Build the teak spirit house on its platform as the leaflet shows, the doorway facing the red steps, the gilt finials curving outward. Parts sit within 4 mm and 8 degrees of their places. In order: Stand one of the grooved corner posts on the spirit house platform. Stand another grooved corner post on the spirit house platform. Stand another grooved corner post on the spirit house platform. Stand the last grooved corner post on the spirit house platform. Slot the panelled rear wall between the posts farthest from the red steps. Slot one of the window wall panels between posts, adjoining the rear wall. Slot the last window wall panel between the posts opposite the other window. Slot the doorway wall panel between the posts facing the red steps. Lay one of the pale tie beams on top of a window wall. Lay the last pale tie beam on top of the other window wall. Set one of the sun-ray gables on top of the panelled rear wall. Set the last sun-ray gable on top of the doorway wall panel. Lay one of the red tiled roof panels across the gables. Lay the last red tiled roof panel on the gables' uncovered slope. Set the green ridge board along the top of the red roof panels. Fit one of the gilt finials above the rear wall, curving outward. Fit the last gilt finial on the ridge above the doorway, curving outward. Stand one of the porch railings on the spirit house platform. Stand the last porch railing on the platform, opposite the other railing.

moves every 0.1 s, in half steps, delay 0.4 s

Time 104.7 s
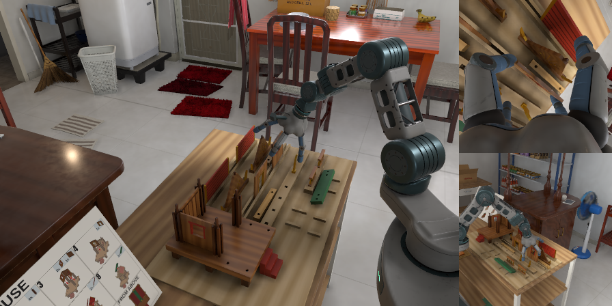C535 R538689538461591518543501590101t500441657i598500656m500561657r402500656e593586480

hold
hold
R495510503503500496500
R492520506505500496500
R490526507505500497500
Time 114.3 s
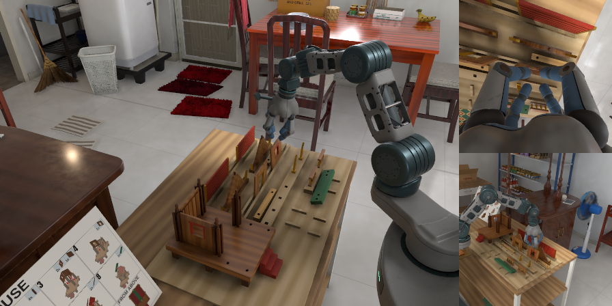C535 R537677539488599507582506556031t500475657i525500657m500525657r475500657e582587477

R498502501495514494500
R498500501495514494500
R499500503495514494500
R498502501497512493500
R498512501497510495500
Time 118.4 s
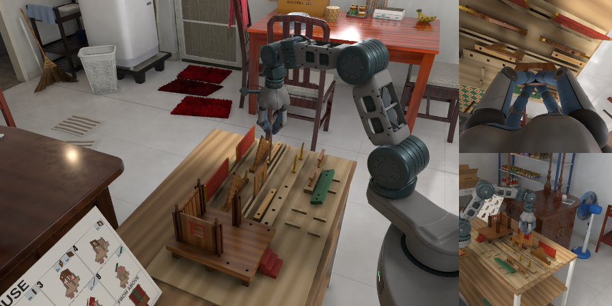C535 R528659518500600501574500567008t500487656i513500656m500514657r486500657e576582466

R436442397498450501500e477498469
R434448401498452501500e470504474
R432452402500452500500e459510477
R426466398499454498500e447518476
R426480398499454498500e438520467
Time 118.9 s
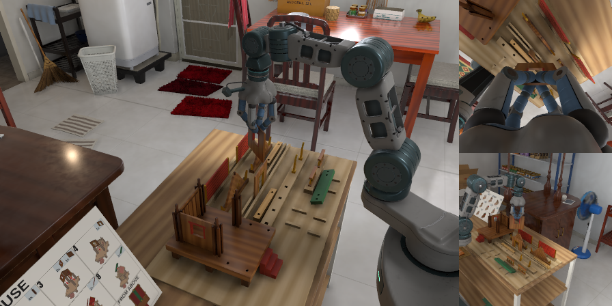C535 R513641492500600501533499594008t500487656i513500656m500514657r486500656e573577451

R429500405500454500500e441518464
R438522419500458500500e452518467
R460534448498472501500
R482536475498484501500
R494524492
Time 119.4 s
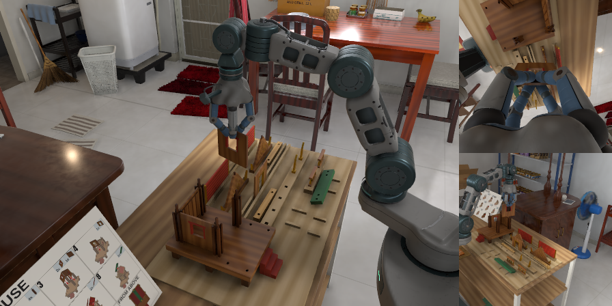C535 R494630465500600500490500599008t500487656i513500656m500514657r486500656e561580444

hold
hold
hold
hold
hold
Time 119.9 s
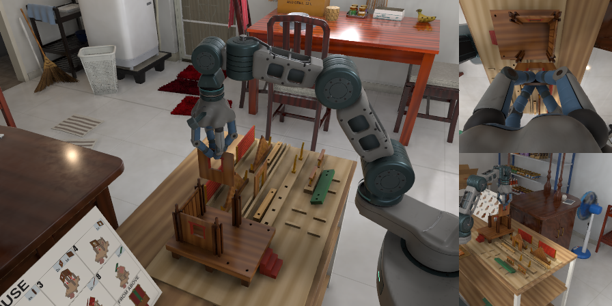C535 R485637452500600500467500594008t500487656i513500656m500514657r486500657e554583439

R504514500
R506528499
R504536500e511494504
R500536500
R499534498
R502534499
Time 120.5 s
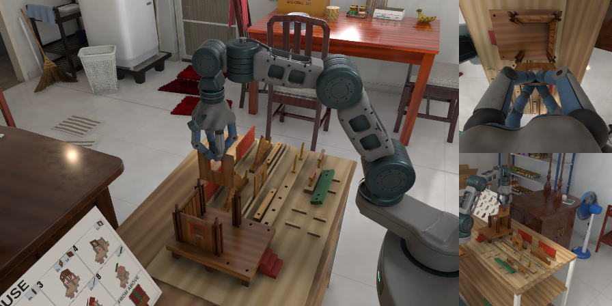C535 R485639452500600500467500594008t500487656i513500656m500514657r486500656e555583439

R502540499
R499550498
R499562498
R500572500
R500572500
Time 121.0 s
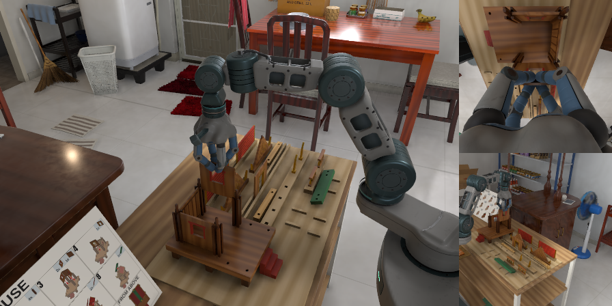C535 R485649452500600500467500594008t500487656i513500656m500514657r486500656e556582440

R500564500
R500546500
R500530500
R500516500
hold
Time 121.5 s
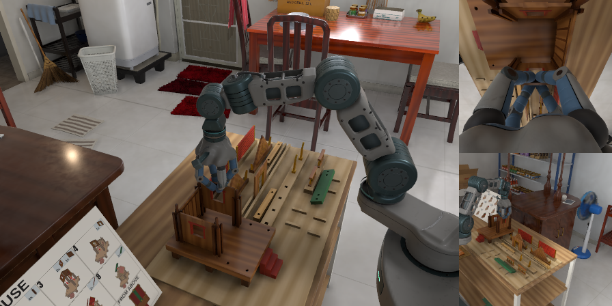C535 R485667452500600500467500594008t500487656i513500656m500514657r486500656e554584441

hold
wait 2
Rt500506497i490500495m500489494r510500495
Rt500499500i499500500m500499500r500500499
Rt500498500i502500500m500502500r498500500
Rt500496500i504500500m500504500r496500500
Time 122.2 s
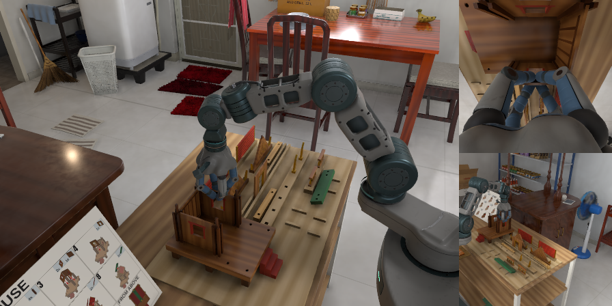C535 R485673452500600500467500594009t500486657i514500657m500514657r485500657e553586441

Rt500490500i510500500m500510500r490500500
Rt500488500i512500500m500512499r489500500
Rt500492500i509500500m500509500r492500500
Ri504500500m500504500
Rt500500501m500500501r500500501
R500498500
R500488500
R500470500
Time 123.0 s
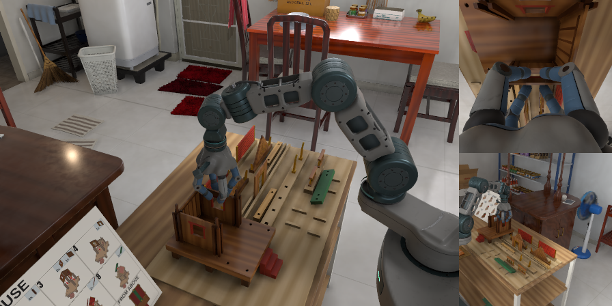C535 R485673452500600500467500594033t500474657i526500657m500526657r474500657e553586441

R506452508500510500500
R516438521500528500500
R530440541500546500500
R544454561500560500500
R556478578499568498500e544488532
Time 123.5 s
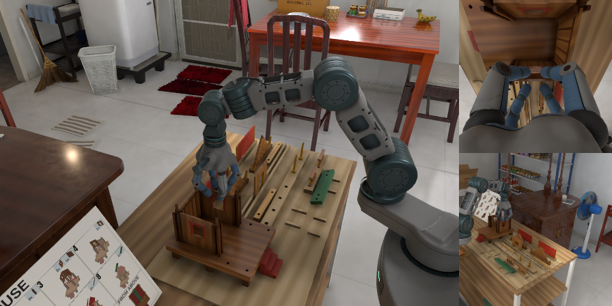C535 R485668452500600500468500595033t500474658i526500657m500526658r474500658e554585441

R565498591499570498500
R569516596499570498500
R568530594500570500500
R565540591502570499500
R562550586502572499500
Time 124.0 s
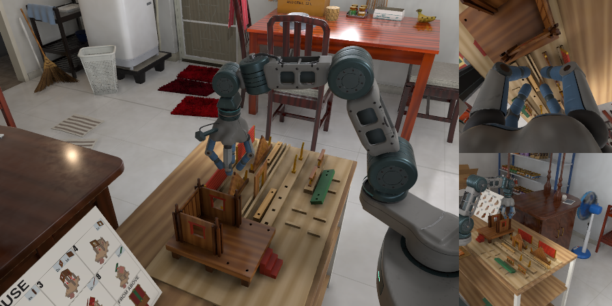C535 R496657467500600500518500598033t500474658i526500657m500526658r474500658e563580445

R552558573500570500500
R541564560500564500500
R528566542500554500500
R518566525502540499500
R510558511502522499500e491516519
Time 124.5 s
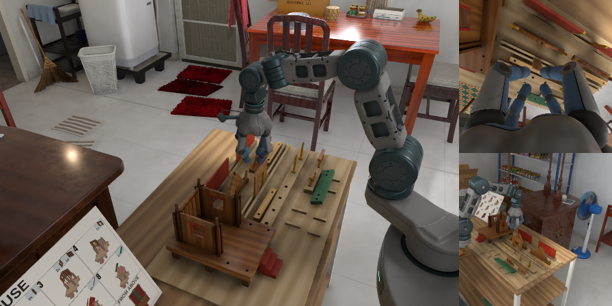C535 R514667491500600500575500566033t500474658i526500657m500526658r474500658e572580455

R504548503
R501532502501502502500
R499514498
hold
hold
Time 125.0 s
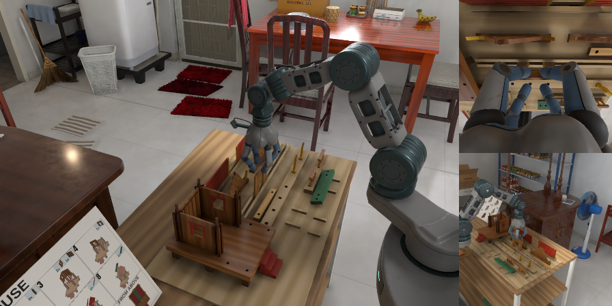C535 R519684499501600499594500534033t500474658i526500657m500526658r474500658e570583462

R500500500
Rt500505500i496500501m500494500r506500500
hold
Rt500506500m500494500r506500500
Rt500506500i495500500m500494500r506500500
Rt500506500i494500500m500494500r506500500
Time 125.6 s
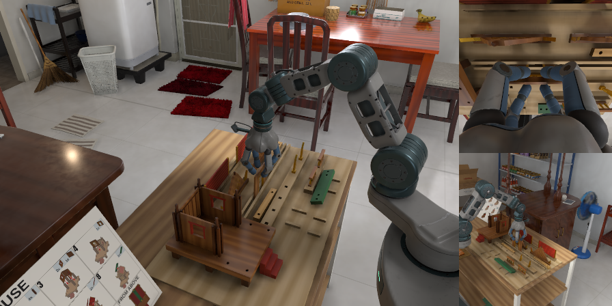C535 R519687499500600500594500534033t500474658i526500657m500526658r474500658e570585463

Rt500506500i494500500m500494500r506500500
Rt500506500i494500500m500494500r506500500
Rt500500499i494500499m500494499r501500499
Rt500504498i495500498m500495497r506500497
Rt500510495i488500493m500487492r515500492
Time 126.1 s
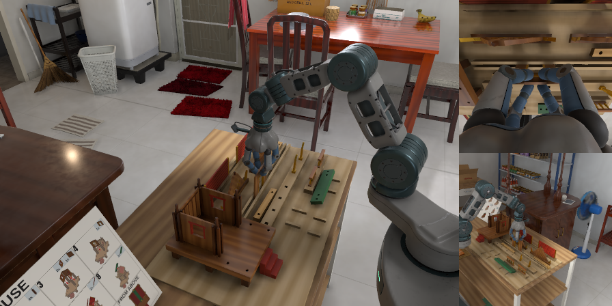C535 R519687499500600500594500534016t500482658i520500658m500517658r483500658e570585463

Rt500515492i481500488m500480487r522500487
Rt500516491i478500487m500477486r524500486
R500490500
R500476500i480500488
R498458496
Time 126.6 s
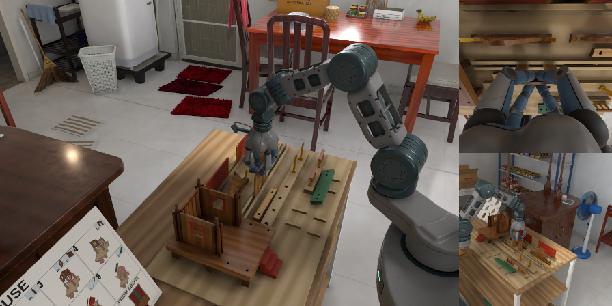C535 R519687499500600500594500534009t500486658i515500657m500513657r486500658e570585463

R495446494500502500500
R488434479500506500500
R478424457500510500500
R470420435499512498500
R464420422499514498500
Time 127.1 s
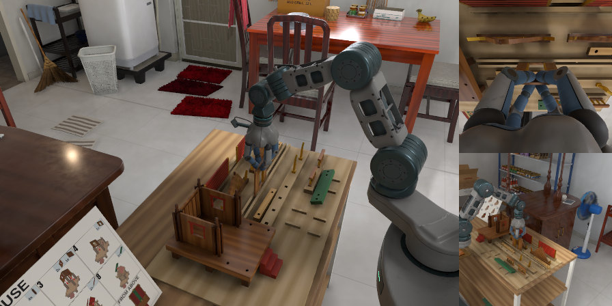C535 R519681499500600500594500534007t500486657i514500657m500513657r487500657e571583462

R459422418499514498500
R460424415499512498500
R461426412500508500500
R463428411e492494464
R464430409
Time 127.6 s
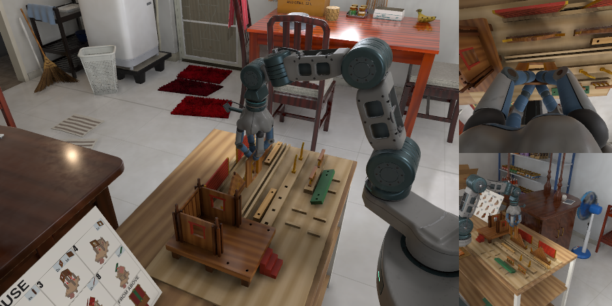C535 R512660484500600500597500524007t500487657i514500657m500513657r487500657e573578451

R465432406499496498500
R463440402499492498500
R464448400499488498500e472502469
R467470405500486500500e473508480
R471498414500484500500e474514488
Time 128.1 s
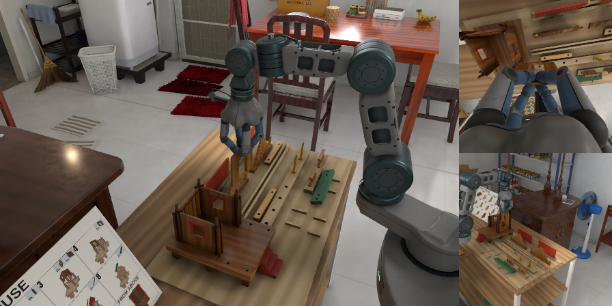C535 R502641460499600500598500519007t500487657i514500657m500513657r487500657e572575440

R478520435500488500500
R488532464500492500500
R497528484
Re488536517
Re489536518
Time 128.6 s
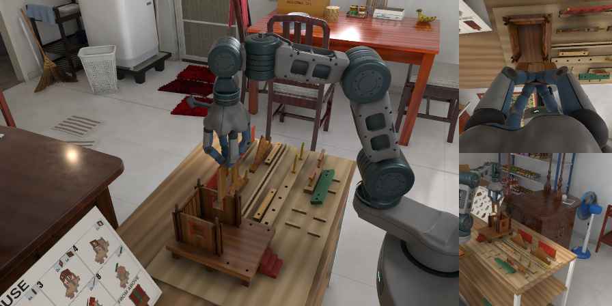C535 R493633435500600500595500531007t500487657i514500657m500513657r487500657e565576432

Re489536518
Rt500514492m499478487e486536518
Rm499478487e486536518
Rm499478487e486536518
Rm499478487e493530523
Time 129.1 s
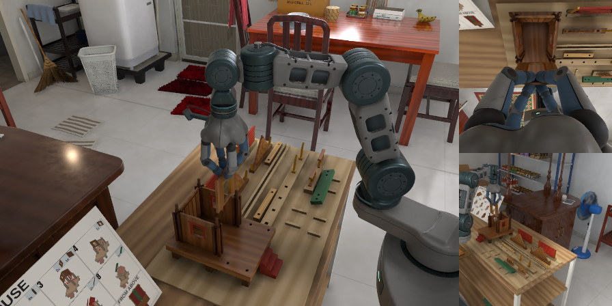C535 R492637432500600500594500533007t500487657i514500657m500513657r487500657e564577431

R501500502m498478487e488536517
Rm498478487e488536517
Rm498478487e488536517
Rm498478487e488536517
Ri481499489m498478487
Rm498478487
R500502500m498478487
R500514496m498478487
R503528492500502500500m498478487r523499486
R502534495i481499489m498478487
R501536497i481499489m498478487r523499486
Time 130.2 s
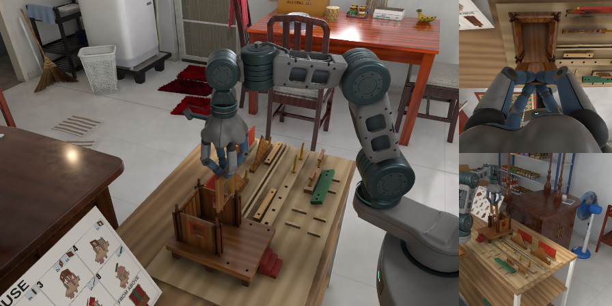C535 R492637432500600500594500533007t500487657i514500657m500513657r487500657e564577431

R500536500i481499489m498478487r523499486
R501534502i481499489m498478487r523499486
R499540503i481499489m498478487r523499486
R499550503i481499489m498478487r523499486
R499562503i481499489m498478487r523499486
